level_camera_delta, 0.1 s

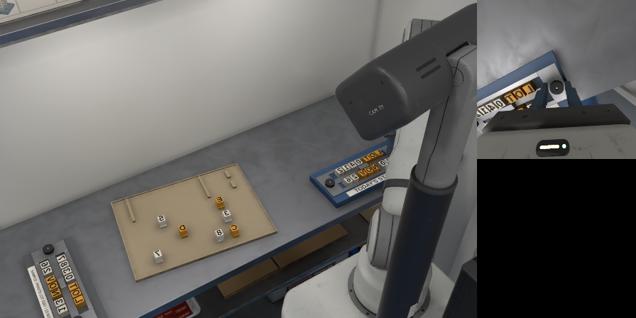R 423 1113 1211, 1 100 0, 99 -1 14, 34. Base. Camera 1159, -3 68 73, 100 4 0

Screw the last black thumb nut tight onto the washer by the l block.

R500500499500471500500 B500500500
